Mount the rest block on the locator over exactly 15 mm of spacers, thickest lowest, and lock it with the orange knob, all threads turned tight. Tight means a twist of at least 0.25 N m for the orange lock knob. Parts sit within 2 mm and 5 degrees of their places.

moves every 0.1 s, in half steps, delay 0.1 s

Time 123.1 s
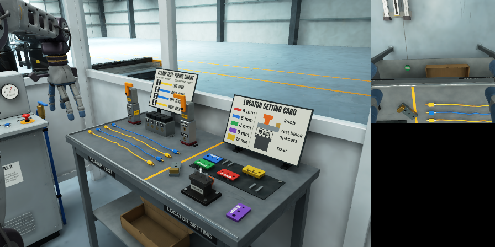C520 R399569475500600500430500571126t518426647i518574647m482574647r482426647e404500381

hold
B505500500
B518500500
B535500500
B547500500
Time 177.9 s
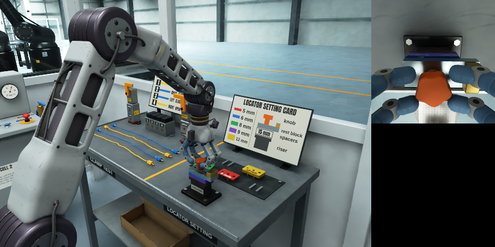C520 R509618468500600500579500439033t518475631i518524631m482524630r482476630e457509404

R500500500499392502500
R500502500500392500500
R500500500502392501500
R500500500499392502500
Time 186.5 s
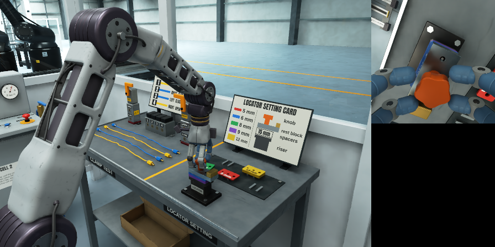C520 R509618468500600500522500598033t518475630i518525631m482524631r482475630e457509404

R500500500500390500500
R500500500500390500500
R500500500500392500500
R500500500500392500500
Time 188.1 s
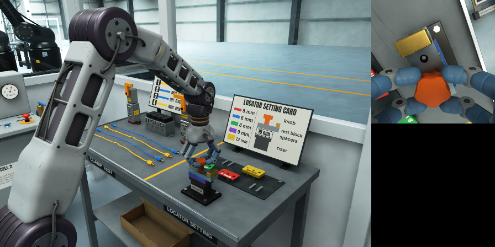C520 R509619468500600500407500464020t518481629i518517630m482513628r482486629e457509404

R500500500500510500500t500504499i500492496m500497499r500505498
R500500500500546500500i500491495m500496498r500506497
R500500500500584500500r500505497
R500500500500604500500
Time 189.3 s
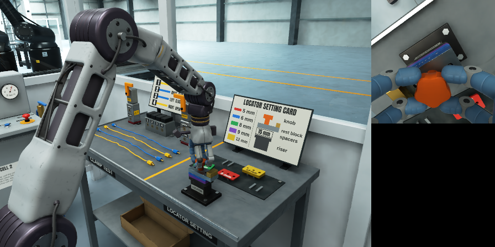C520 R509619468500600500487500599020t518481630i518516630m482513628r482486629e458509404

R498500499501608498500
R498500499501610498500
R498500499500610500500
R498500499500610500500
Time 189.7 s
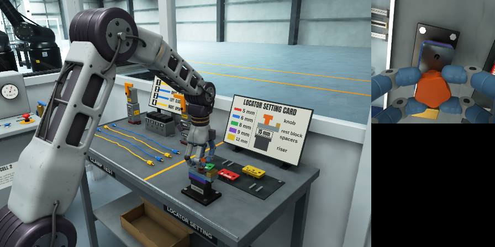C520 R509619468500600500561500579020t518481629i518517630m482513629r482486629e458509404

R498500499500610500500
R497500500500610500500
R497500500500610500500
R497500500501608498500
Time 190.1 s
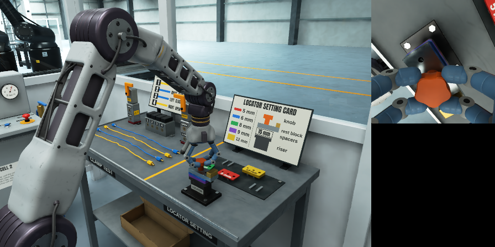C520 R509619468500600500599500512020t518481629i518517630m482514629r482486629e458509404

R497500500501608498500
R497500500500610500500
R497500500500610500500
R497500500500610500500
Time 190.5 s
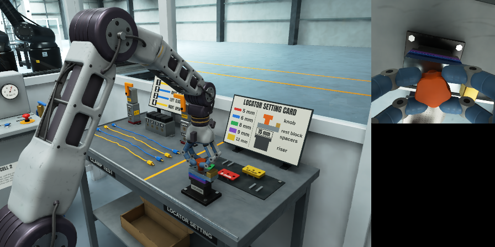C520 R509619468500600500578500438020t518481629i518517630m482514629r482486629e458509404

R499500502500610500500
R499500502500610500500
R499500502500610500500
R499500502500610500500
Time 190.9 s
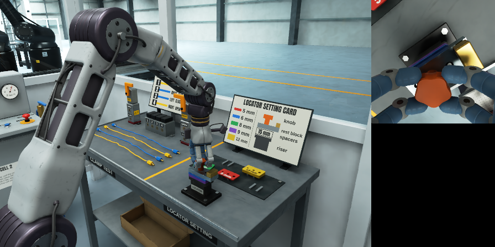C520 R509619468500600500510500401020t518481629i518517630m482514629r482486629e458509404

R499500502500602500500
R499500502500564500500
R499500502500526500500
hold
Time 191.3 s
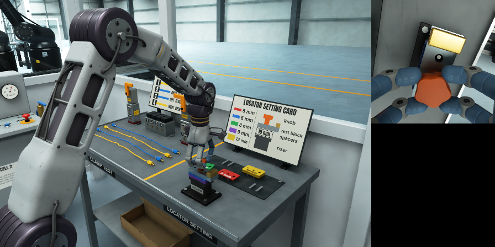C520 R509619468500600500454500411020t518481629i518517630m482513628r482486629e458509404

hold
R500500500500496500500t500505498i500491496m500494498r500506497
Rt500502499i500497499m500498499r500502499
Rt500499500i500501500m500501500r500499500
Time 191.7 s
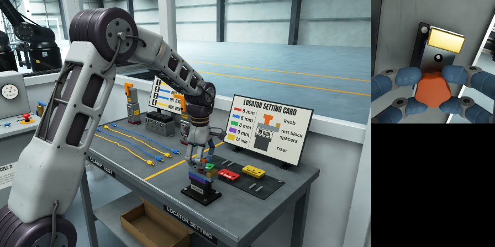C520 R509619468500600500454500411020t518481630i518517631m482513629r482486629e458509404

R499500502500498500500
R500500500500496500500t500499500i500501500m500502500r500499500
R500500500500488500500i500499500m500501500
R500500500500452500500t500498500i500501500m500502500r500498500
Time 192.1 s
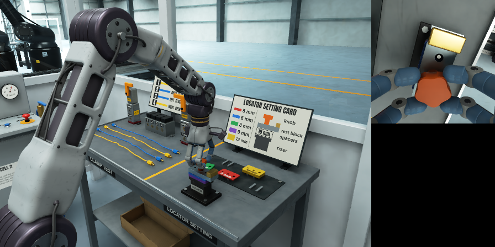C520 R509619468500600500456500410022t518480630i518518631m482515629r482485629e458509404

R500500500500412500500t500495500i500506499m500505500r500495500
R500500500500390500500i500507499m500508501r500492500
R500500500500386500500t500498501i500506500m500507502r500493501
R500500500500386500500i500502500m500506502r500495501
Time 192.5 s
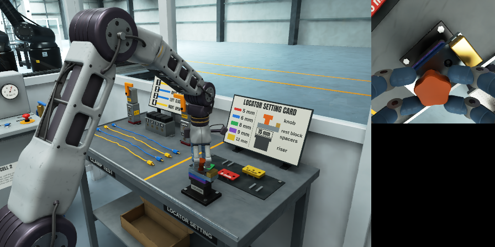C520 R509619468500600500517500401033t518475630i518524630m482521629r482479630e457509404

R500500500500386500500m500503501
R500500500500386500500i500499500
R500500500500386500500
R500500500499386502500
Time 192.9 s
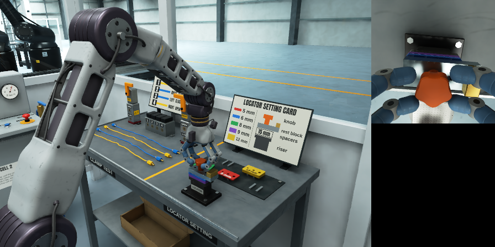C520 R509619468500600500584500446033t518476630i518525630m482524631r482476630e457509404

R500500500499386502500
R500500500500386500500
R500500500500386500500
R500500500500384500500
